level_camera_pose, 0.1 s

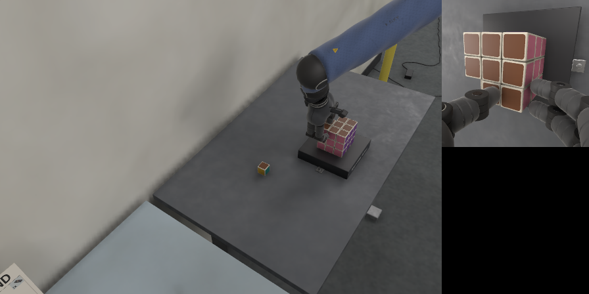R 284 871 967, 28 90 34, -56 44 -70, 36, tips 0 -30 176, 15 28 177, -15 29 178. Base. Camera 1013, -6 70 72, 100 8 0
R571718492528590534444544430036t500500500i500500500m500500500 B500500500

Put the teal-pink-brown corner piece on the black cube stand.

R569716489523594527441535427038t500499500i500502500m500501500
